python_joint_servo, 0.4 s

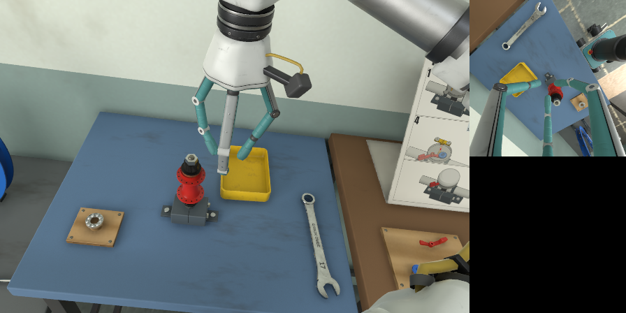R joints 104 57 -80 113 -80 103 124, 449 -208 181, 0 0 -100, -38 92 0, 34, tips 0 -24 200, 20 11 199, -20 12 199. Torso joints 267. Camera 86 -187 554, 70 -6 -71, 2 -99 11
arm.servo_j([1.811, 1.001, -1.405, 1.966, -1.405, 1.803, 2.167])
arm.gripper.move(0.034)
arm.move_thumb(0.000, -0.024, 0.200)
arm.move_index(0.020, 0.011, 0.199)
arm.move_middle(-0.020, 0.012, 0.199)
torso.move(0.267)

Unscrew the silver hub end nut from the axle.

arm.servo_j([1.823, 0.867, -1.435, 1.930, -1.403, 1.768, 2.214])
arm.move_thumb(0.000, -0.023, 0.200)
